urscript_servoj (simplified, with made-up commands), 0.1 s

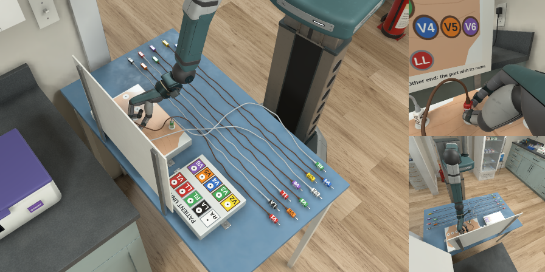R joints 19 74 93 -47 52, 690 -184 63, 64 28 -72, 51 -85 14, 0, tips 18 36 124, 18 58 126, 7 44 66. Torso joints 839. Base. Camera 1148 493 1199, -42 -36 -83, -66 76 1
servoj([0.3394, 1.2868, 1.6148, -0.8180, 0.9044])
rq_move(254)
set_thumb([0.018, 0.036, 0.124])
set_index([0.018, 0.058, 0.126])
set_middle([0.007, 0.044, 0.066])
set_torso([0.839])
set_base([0.000, 0.000, 0.0000])

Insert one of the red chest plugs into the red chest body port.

servoj([0.3376, 1.3044, 1.6013, -0.8186, 0.9053])
rq_move(255)
set_thumb([0.020, 0.064, 0.111])
set_index([0.022, 0.028, 0.111])
set_middle([0.007, 0.044, 0.063])
set_base([0.000, 0.000, -0.0002])
